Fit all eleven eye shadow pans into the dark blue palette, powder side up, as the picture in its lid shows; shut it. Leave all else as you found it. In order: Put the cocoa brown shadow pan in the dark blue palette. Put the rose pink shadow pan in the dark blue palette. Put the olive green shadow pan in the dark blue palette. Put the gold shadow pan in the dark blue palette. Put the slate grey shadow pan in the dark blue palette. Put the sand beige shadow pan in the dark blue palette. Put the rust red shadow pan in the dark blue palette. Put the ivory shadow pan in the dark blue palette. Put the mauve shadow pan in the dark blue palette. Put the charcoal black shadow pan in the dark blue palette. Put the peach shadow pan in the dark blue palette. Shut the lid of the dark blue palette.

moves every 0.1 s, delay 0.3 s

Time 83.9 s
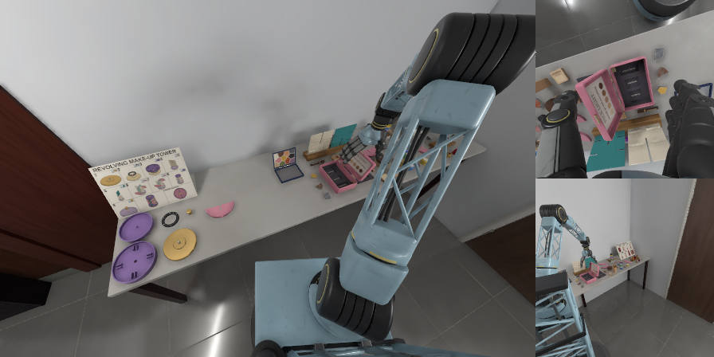C551 R624661416500600500400500495152t500408676i530590678m500590678r470590678e580527330

hold
B500500498
B500500492
B500500484
B500500475
R501500499 B500500467
B500500459
B500500452
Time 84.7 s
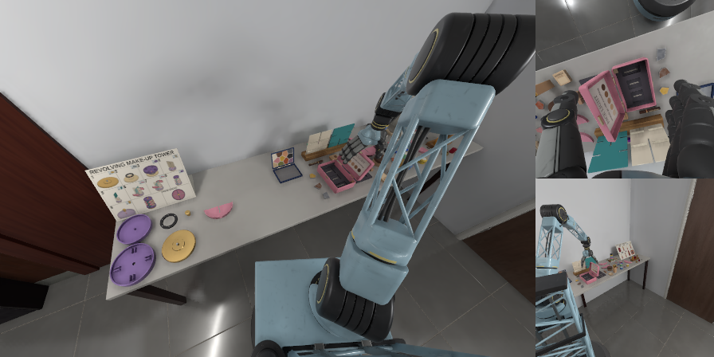C551 R624661416501600500400501495152t500408676i530590678m500590678r470590678e581527330

R501500500 B500500445
B500500439
B500500433
R501500499 B500500428
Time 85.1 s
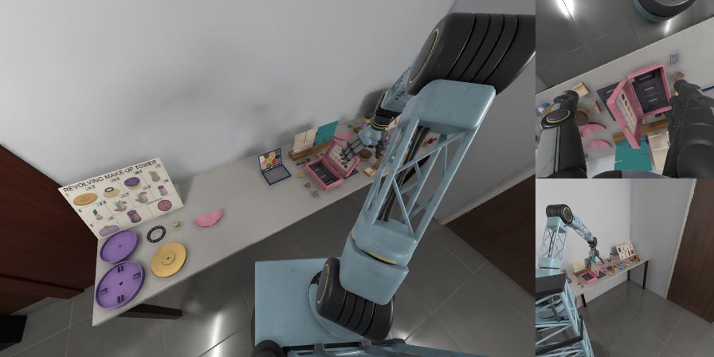C551 R624661415500600500400500495152t500408676i530590678m500590678r470590678e580527330

B500500424
B500500421
B500500418
R500499500 B500500416
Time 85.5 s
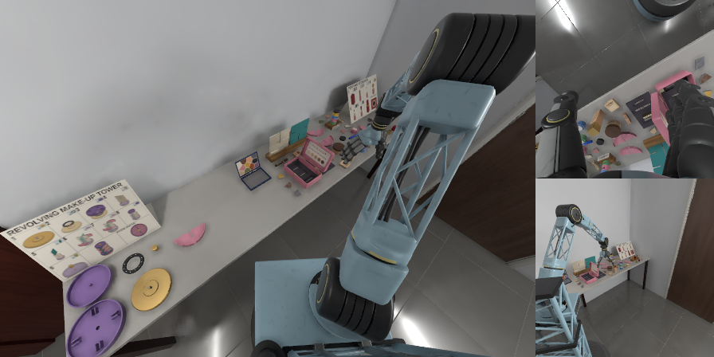C551 R624661415500600500400500495152t500408676i530590678m500590678r470590678e581527330

B500500415
B500500415
B500500415
B500500417
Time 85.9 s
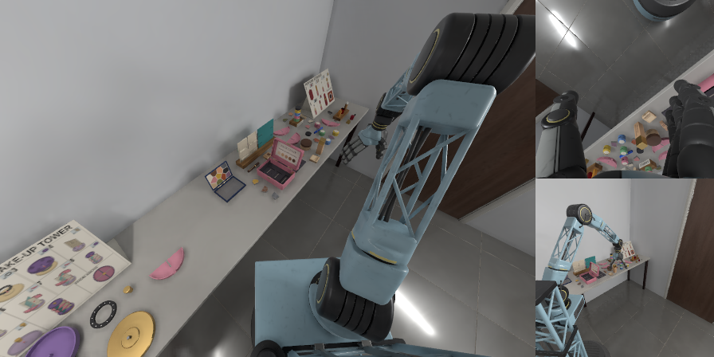C551 R625661415500600500400500495152t500408676i530590678m500590678r470590678e583527329

B500500419
B500500423
B500500427
B500500432
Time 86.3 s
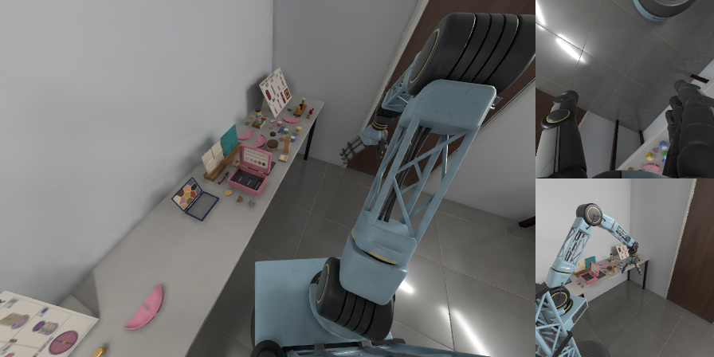C551 R625661415500600500400500495152t500408676i530590678m500590678r470590678e581527330

B500500437
R499500500 B500500443
B500500450
B500500457
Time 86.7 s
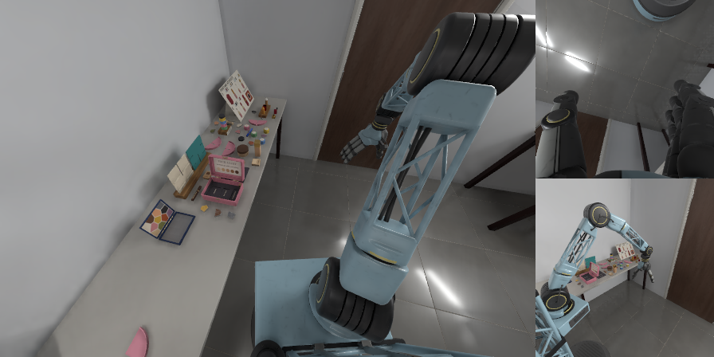C551 R625661415500600500400500495152t500408676i530590678m500590678r470590678e583527329

B500500465
R499500500 B500500473
B500500481
R498500501 B500500489
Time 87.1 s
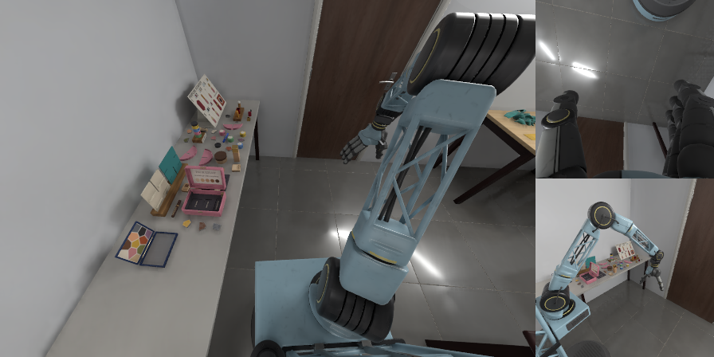C551 R624661415500600500400500495152t500408676i530590678m500590678r470590678e581527330

hold
hold
hold
B501500500
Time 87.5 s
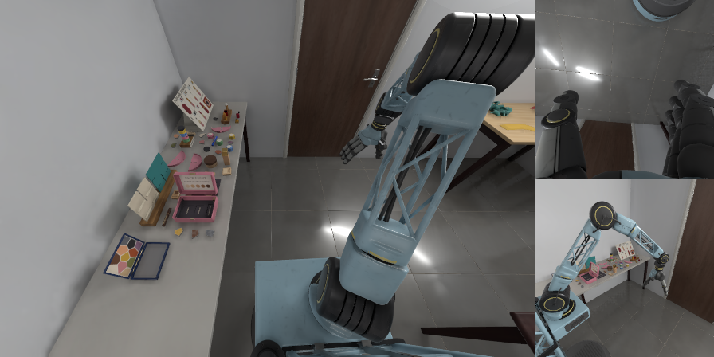C551 R624661415500600500400500495152t500408676i530590678m500590678r470590678e581527330

B505500500
B512500501
B519500502
B525500502
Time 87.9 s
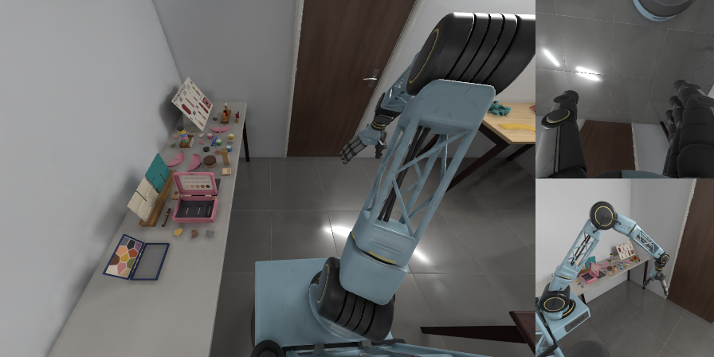C551 R624661416500600500400500495152t500408676i530590678m500590678r470590678e580527330

B530500502
B536500503
B542500504
B548500504
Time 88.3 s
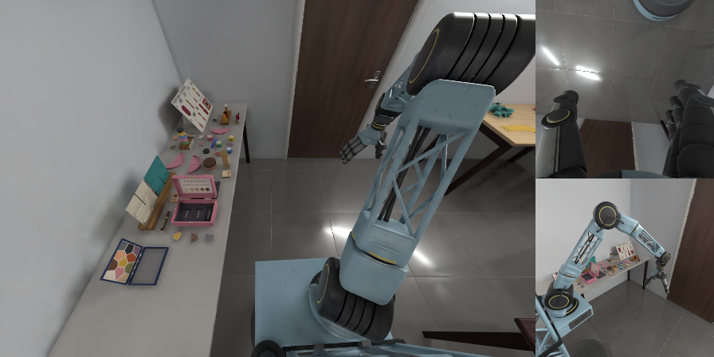C551 R624661416500600500400500495152t500408676i530590678m500590678r470590678e581527330

B553500505
B558500505
B562500505
B566500505
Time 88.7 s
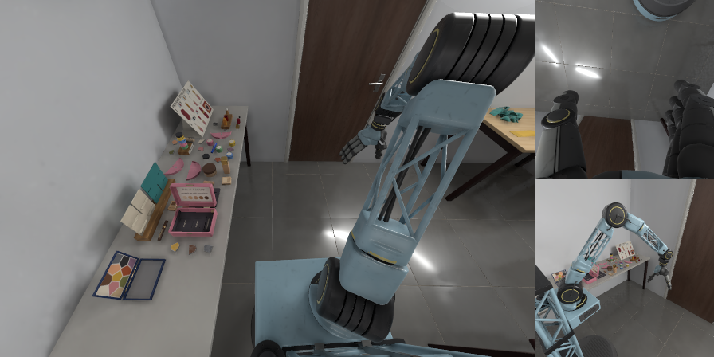C551 R624661416500600500400500495152t500408676i530590678m500590678r470590678e581527330

B570501506
B573501507
B575501506
B577500504
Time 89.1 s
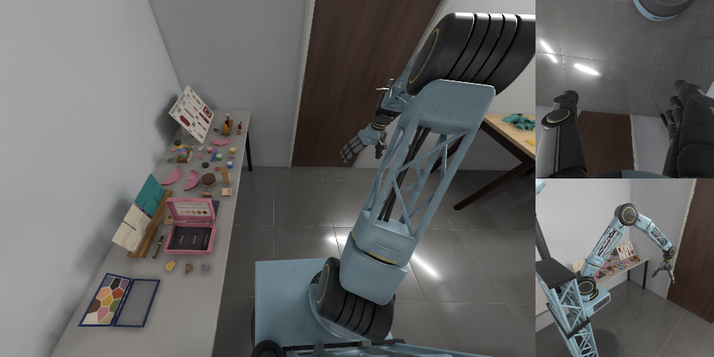C551 R624661416500600500400500495152t500408676i530590678m500590678r470590678e580527330

B579500505
B580500506
B580501508
B580501507
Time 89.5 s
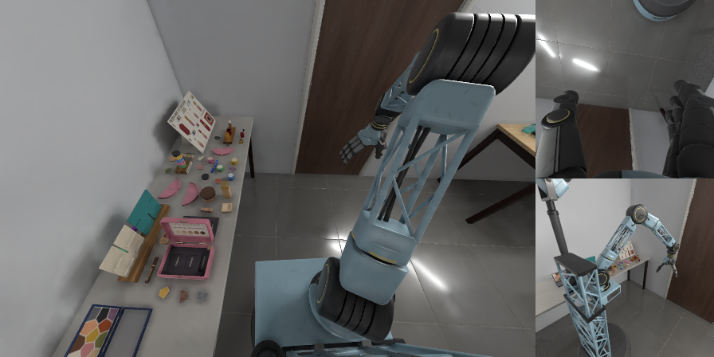C551 R624661416500600500400500495152t500408676i530590678m500590678r470590678e580527330

B579501506
B578500504
B576500505
B574500506
